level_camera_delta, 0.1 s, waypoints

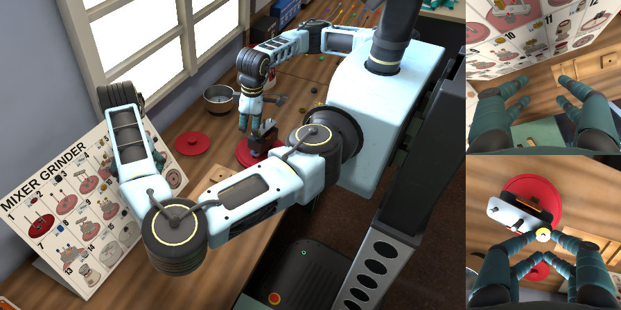R 50 680 795, 0 100 0, -20 0 -98, 20, tips 18 -18 130, 19 18 131, -19 7 128, -19 -8 128. L -217 614 545, 1 100 0, 76 0 65, 43, tips 19 30 131, 19 -30 131, -19 -29 131, -19 30 131. Base. Camera 815, 0 70 71, 100 0 0

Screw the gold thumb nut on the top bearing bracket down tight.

R502502487500412500508t500496500i500504500m500508501r500493501 L500500500500501501501t500500500i500500500m500501500r500499500 B500501500
